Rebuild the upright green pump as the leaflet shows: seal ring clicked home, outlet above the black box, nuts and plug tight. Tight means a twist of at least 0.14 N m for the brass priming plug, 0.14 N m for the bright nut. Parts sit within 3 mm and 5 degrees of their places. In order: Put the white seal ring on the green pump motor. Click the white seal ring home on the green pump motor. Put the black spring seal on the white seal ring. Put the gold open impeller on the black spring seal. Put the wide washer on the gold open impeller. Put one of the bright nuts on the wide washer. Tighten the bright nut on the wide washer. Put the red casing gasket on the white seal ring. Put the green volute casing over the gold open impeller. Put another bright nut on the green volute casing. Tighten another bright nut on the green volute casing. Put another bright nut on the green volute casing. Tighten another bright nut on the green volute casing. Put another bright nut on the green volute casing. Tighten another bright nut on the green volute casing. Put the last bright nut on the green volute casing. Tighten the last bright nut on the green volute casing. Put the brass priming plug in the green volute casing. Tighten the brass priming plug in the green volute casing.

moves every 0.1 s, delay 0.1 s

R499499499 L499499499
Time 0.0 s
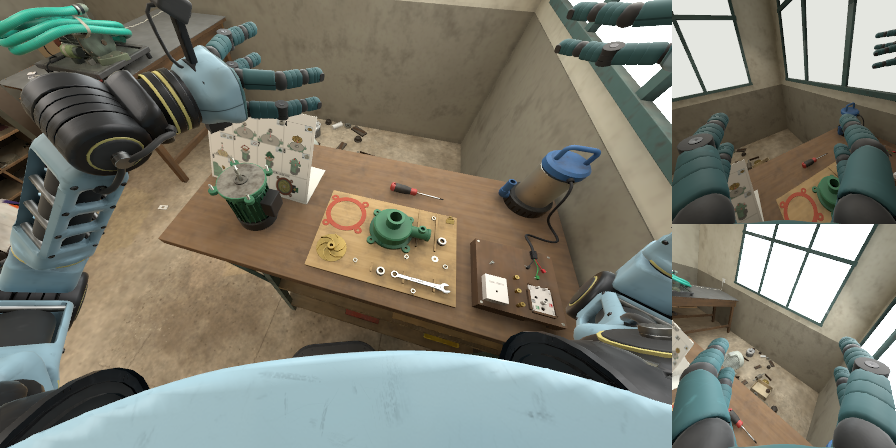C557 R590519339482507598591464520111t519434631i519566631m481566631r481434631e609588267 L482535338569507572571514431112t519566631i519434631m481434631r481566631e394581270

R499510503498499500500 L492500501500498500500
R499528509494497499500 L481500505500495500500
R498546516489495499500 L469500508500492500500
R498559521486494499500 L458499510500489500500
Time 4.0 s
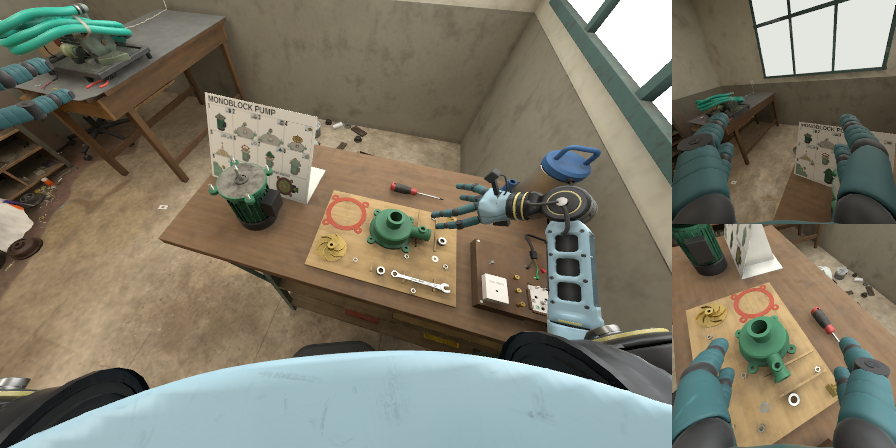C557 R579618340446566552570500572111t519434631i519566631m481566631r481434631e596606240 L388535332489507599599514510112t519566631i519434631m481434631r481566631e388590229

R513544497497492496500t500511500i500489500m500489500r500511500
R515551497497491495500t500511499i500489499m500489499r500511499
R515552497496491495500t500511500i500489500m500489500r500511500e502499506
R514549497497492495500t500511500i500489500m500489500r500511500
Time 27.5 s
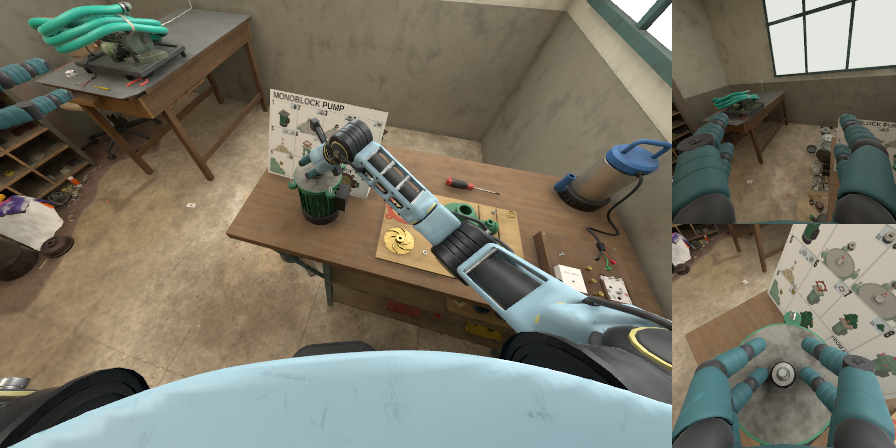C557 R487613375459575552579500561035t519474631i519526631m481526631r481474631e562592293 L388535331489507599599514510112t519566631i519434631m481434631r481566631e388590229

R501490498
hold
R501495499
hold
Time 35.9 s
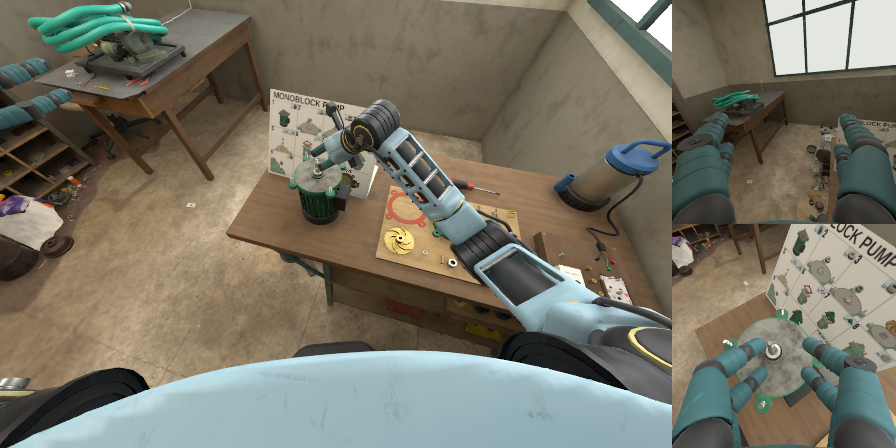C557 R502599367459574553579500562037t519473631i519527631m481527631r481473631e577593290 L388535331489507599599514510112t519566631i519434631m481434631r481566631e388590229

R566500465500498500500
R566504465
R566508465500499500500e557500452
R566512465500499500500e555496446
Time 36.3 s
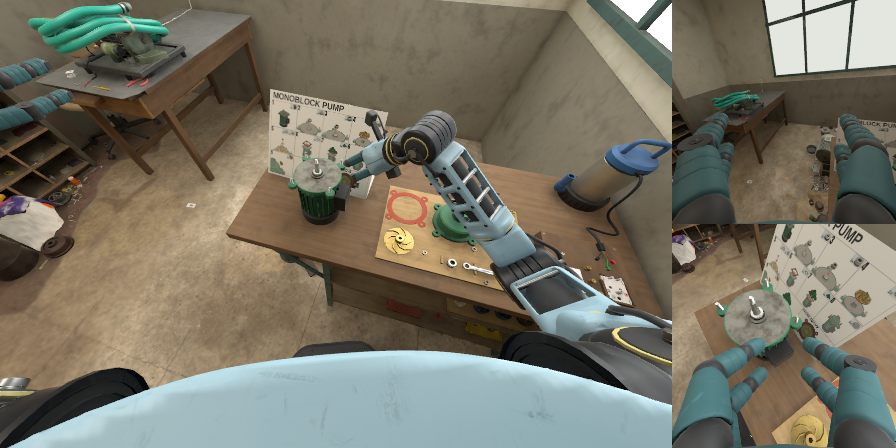C557 R522600356457574552578500563037t519473631i519527631m481527631r481473631e595595277 L388535331489507599599514510112t519566631i519434631m481434631r481566631e388590229

R565516465e553490440
R564519466500498500500e549484436
R563522466e544479434
R561525467500498500500e535479433
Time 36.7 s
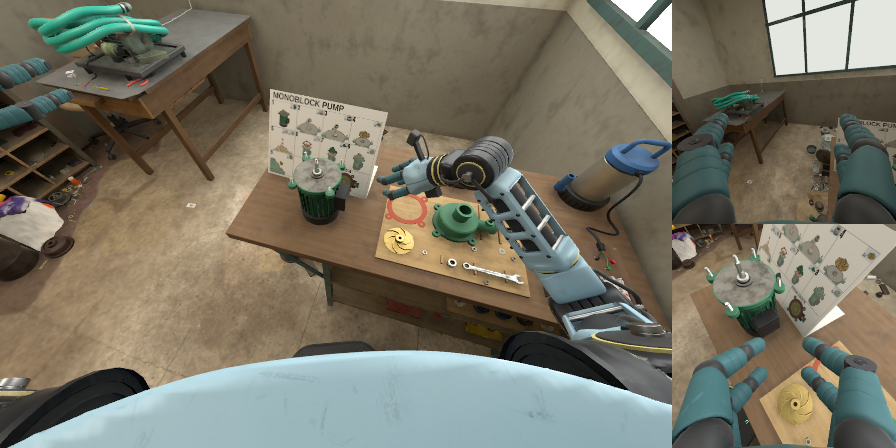C557 R542605346456573552577500564037t519473631i519527631m481527631r481473631e610592257 L388535331489507599599514510112t519566631i519434631m481434631r481566631e388590229

R560527467e523483433
R559530468e511490434
R559533469501499499500
R559537469
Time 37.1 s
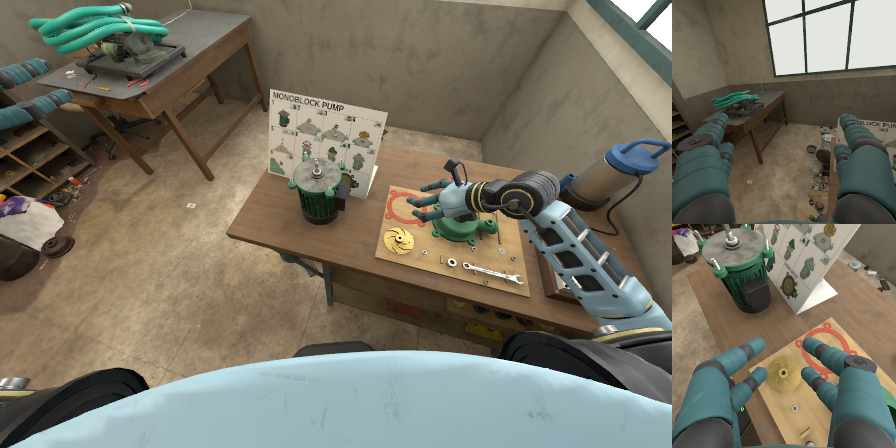C557 R560613336455572552576501565037t519473631i519527631m481527631r481473631e615588236 L388535332489507599599514510112t519566631i519434631m481434631r481566631e388590229

R559539470501499499500
R557542470
R554545472500499500500
R548548475
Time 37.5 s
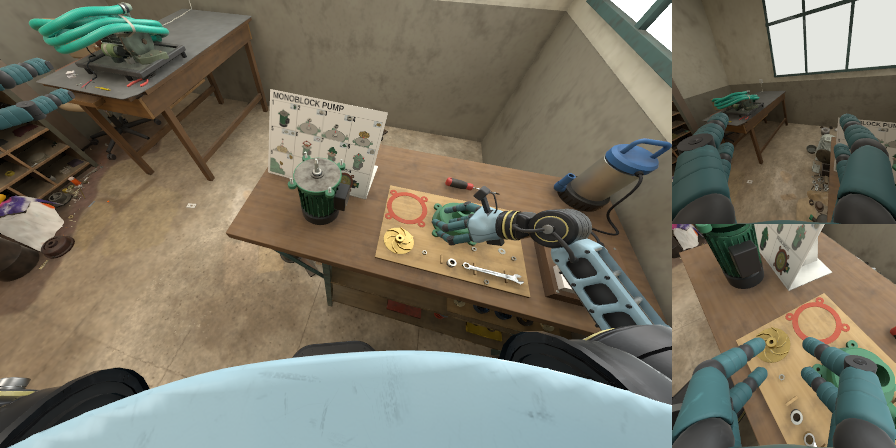C557 R578625327454572552575500566037t519473631i519527631m481527631r481473631e611588221 L388535332489507599599514510112t519566631i519434631m481434631r481566631e388590229

R540550479
R529549484
R518544489500499499500
R509536494
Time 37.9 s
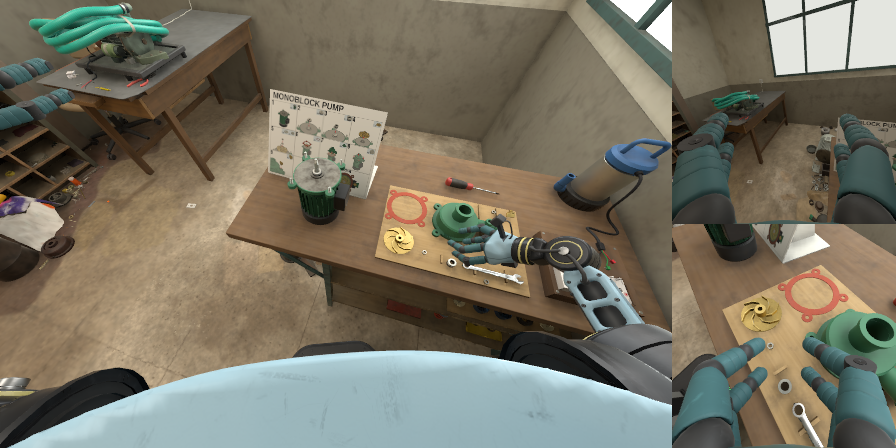C557 R590640321453571552574501567037t519473631i519527631m481527631r481473631e608590217 L388535332489507599599514510112t519566631i519434631m481434631r481566631e388590229

R503527496
R501517498
hold
hold
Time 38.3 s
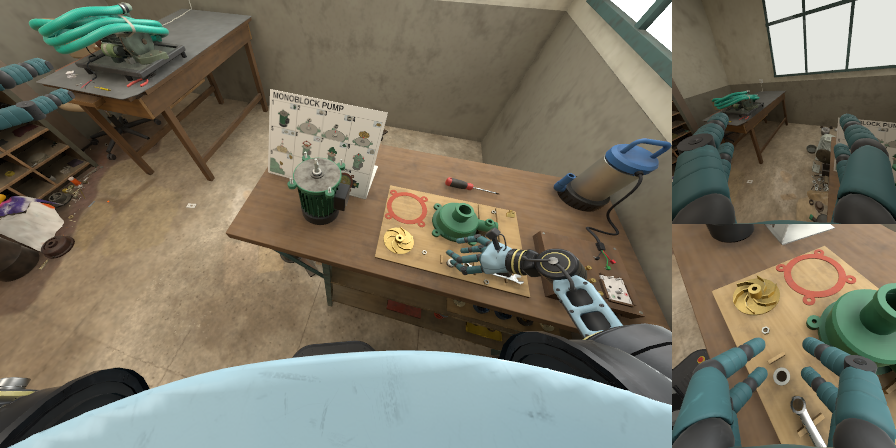C557 R591648320453572551574500568037t519473631i519527631m481527631r481473631e607592218 L388535332489507599599514510112t519566631i519434631m481434631r481566631e388590229

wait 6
R500500500
hold
hold
hold
R498508498
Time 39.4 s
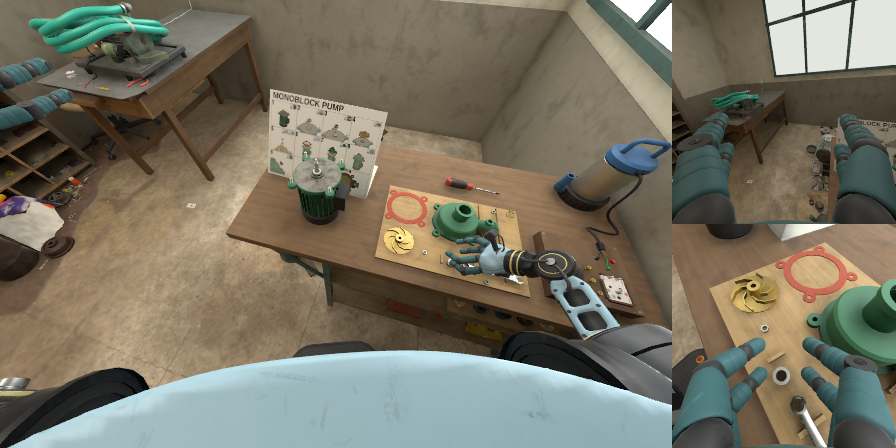C557 R591649320453572551574500567037t519473631i519527631m481527631r481473631e607592218 L388535332489507599599514510112t519566631i519434631m481434631r481566631e388590229

R497517497e492509501
R497521497e491510502
R499520498
R499516499
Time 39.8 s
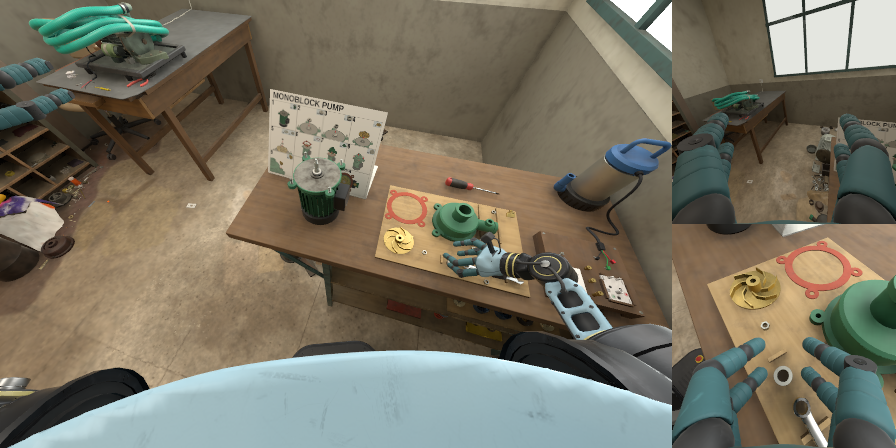C557 R590654320453572551574500568037t519473631i519527631m481527631r481473631e605594219 L388535332489507599599514510112t519566631i519434631m481434631r481566631e388590229

R500512499
hold
R500504499
hold
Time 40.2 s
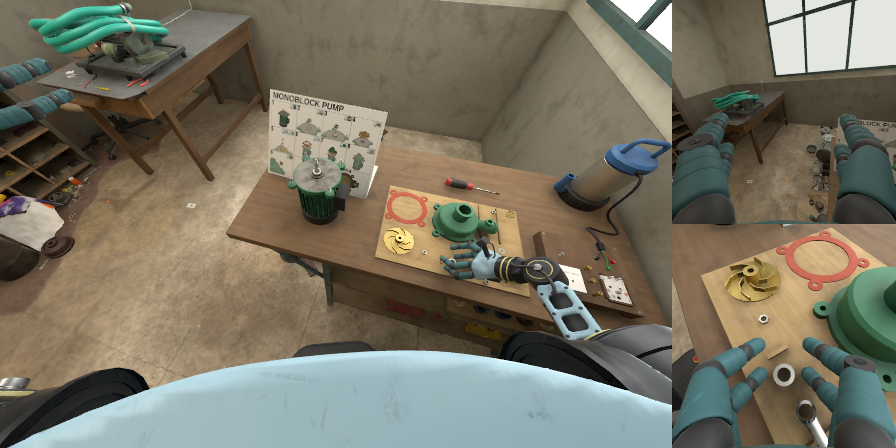C557 R590658320453572551574500568037t519473631i519527631m481527631r481473631e604595219 L388535332489507599599514510112t519566631i519434631m481434631r481566631e388590229

Rt500505500i500495500m500495500r500505500
hold
Rt500505500i500495500
Rt500505500i500495500m500495500r500505500
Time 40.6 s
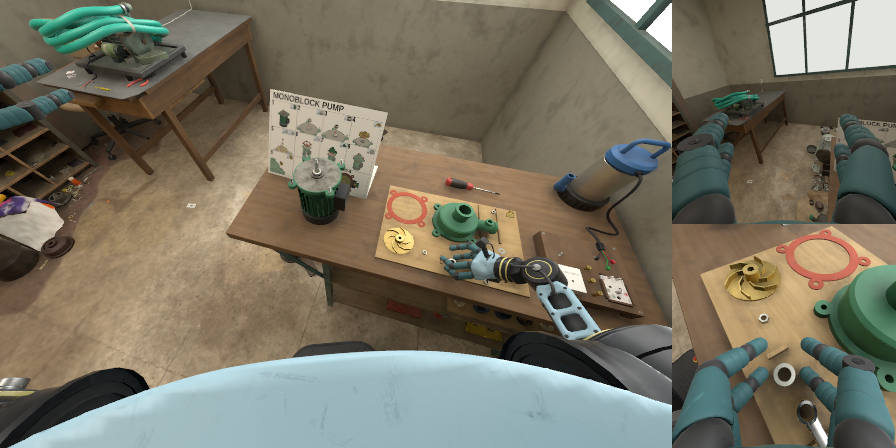C557 R590658320453572551574500567030t519477631i519523631m481524631r481476631e604595220 L388535332489507599599514510112t519566631i519434631m481434631r481566631e388590229

Rt500505500i500495500m500496500r500505500
Rt500505500i500495500m500496500r500505500
Rt500505500i500495500m500496500r500505500
Rt500505500i500495500m500496500r500505500
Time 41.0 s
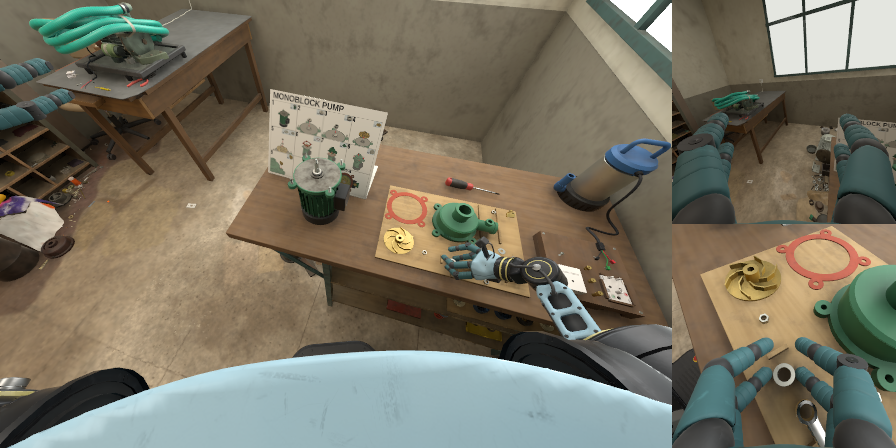C557 R590658320453572551574500567020t519482631i519519631m481520631r481479631e604595220 L388535332489507599599514510112t519566631i519434631m481434631r481566631e388590229

Rt500505500i500495500m500495500r500506500
Rt500505500i500495500m500501500r500501500
Rt500505500i500495500m500501500
R500501500501500501500t500505500i500495500
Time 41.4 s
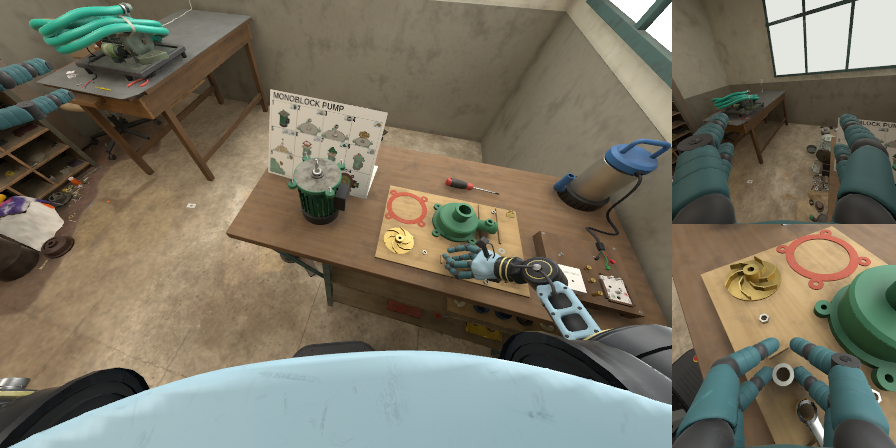C557 R590658320453572551574500567008t519488631i519513631m481518632r481480632e604595220 L388535332489507599599514510112t519566631i519434631m481434631r481566631e388590229

Rt500505500i500495500
Rt500504500i500495500
R500500500t500501500i500497500m500498499r500502499
Rt500502499i500495498m500493498r500507498
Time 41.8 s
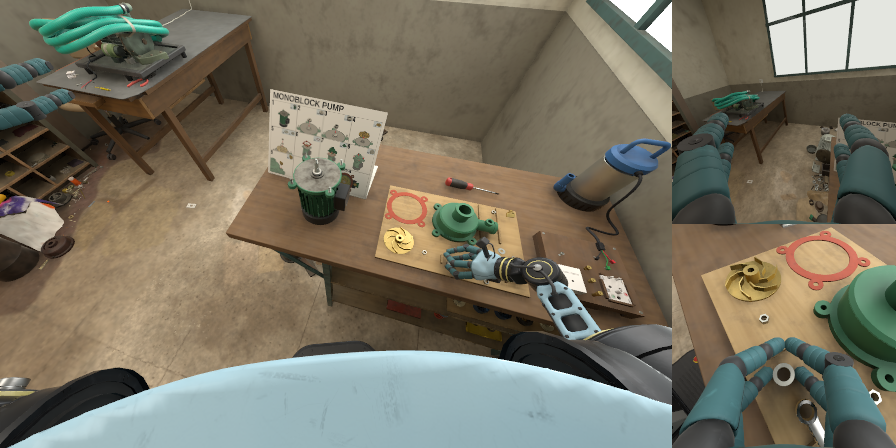C557 R590658320453571552574500568000t519494631i519508631m481519631r481480632e604596220 L388535332489507599599514510112t519566631i519434631m481434631r481566631e388590229

Rt500502498m500494498
hold
R500499499i500497498
R500496499
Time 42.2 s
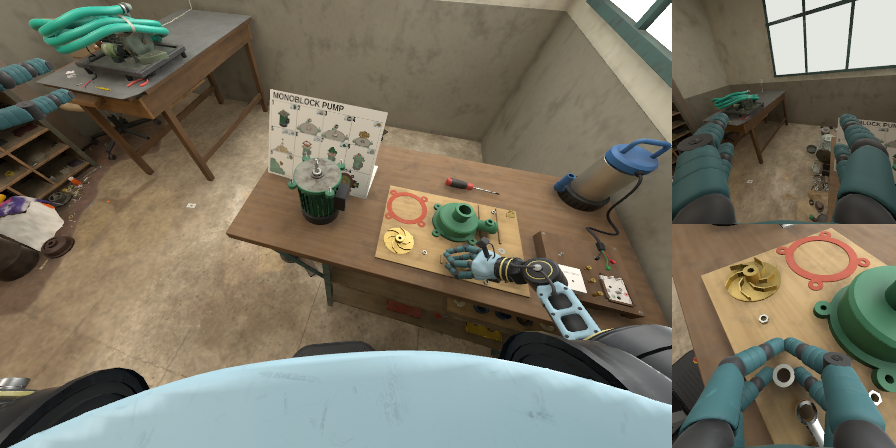C557 R590658320452571552574500567000t519494630i519507631m481518631r481481631e604596219 L388535332489507599599514510112t519566631i519434631m481434631r481566631e388590229

R500492499
R500487499
R500483499
R501483499
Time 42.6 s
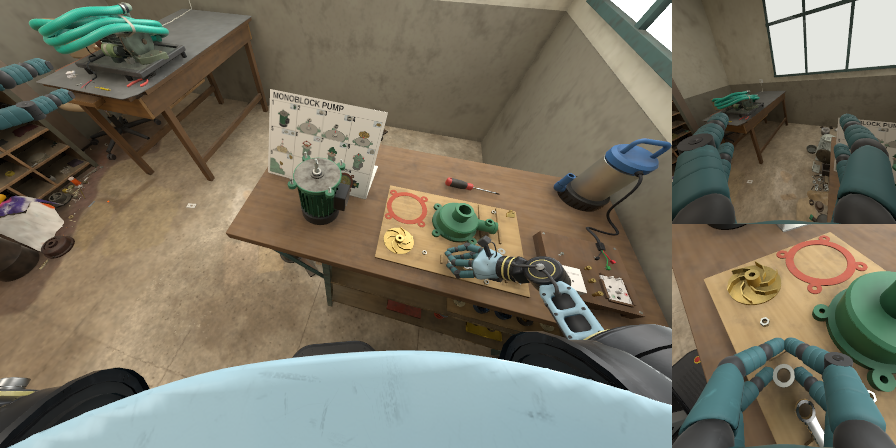C557 R590655319453571552574500567000t519494630i519507630m481518631r481481631e604594218 L388535332489507599599514510112t519566631i519434631m481434631r481566631e388590229

R500484500
R500489500
R500494500500500500500
hold
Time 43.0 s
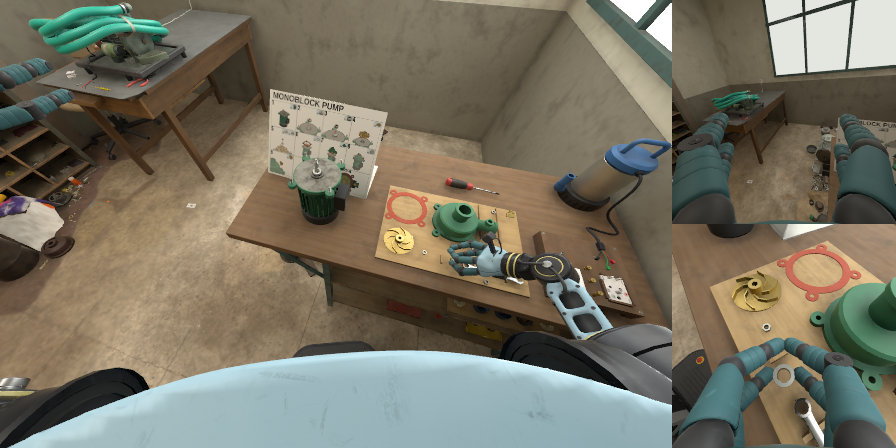C557 R590651320453571552574500567000t519494630i519507630m481518631r481481631e606593218 L388535332489507599599514510112t519566631i519434631m481434631r481566631e388590229

R500499499
hold
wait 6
R499482500
R496464502
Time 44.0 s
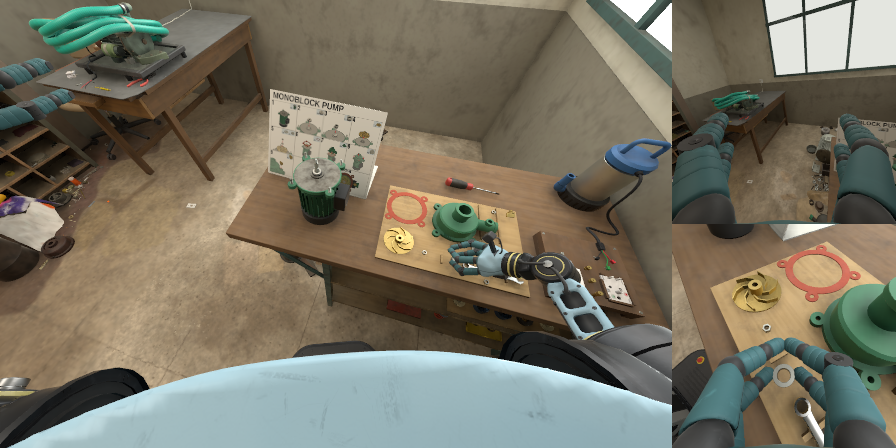C557 R590651320453571552574500567000t519494630i519507630m481518631r481481631e606593218 L388535332489507599599514510112t519566631i519434631m481434631r481566631e388590229

R487449506
R477444511
R466444517
R459447521
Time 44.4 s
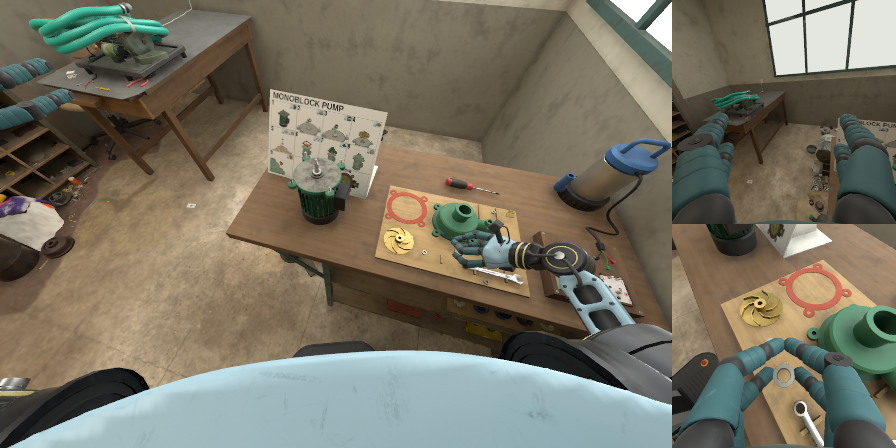C557 R586636322453572552574500567000t519494630i519507630m481518631r481481631e610588218 L388535332489507599599514510112t519566631i519434631m481434631r481566631e388590229

R454451523e514496530
R451454524e514497537
R449456525e514496544
R447458526e514493552
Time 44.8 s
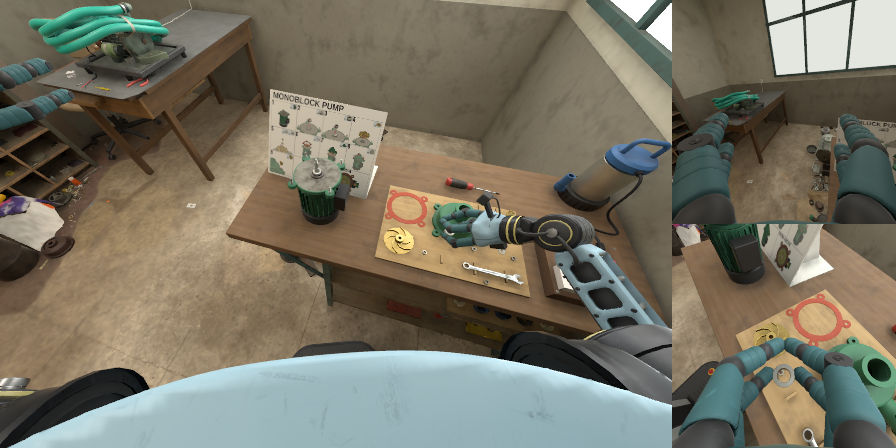C557 R572620330453572551574500567000t519494630i519507630m481518631r481481631e615587229 L388535332489507599599514510112t519566631i519434631m481434631r481566631e388590229

R446461527e511491558
R445463527e504493563
R445466528e494500565
R444469529e481509567
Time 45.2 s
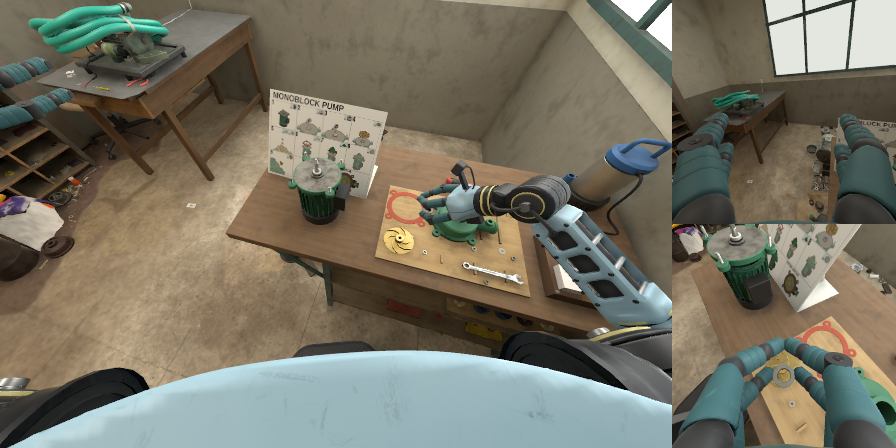C557 R557609338453572551574500567000t519494630i519507630m481518631r481481631e617585243 L388535332489507599599514510112t519566631i519434631m481434631r481566631e388590229

R442472530e469515567
R440474530e460517566
R438477531e453515564
R436480531e448511561
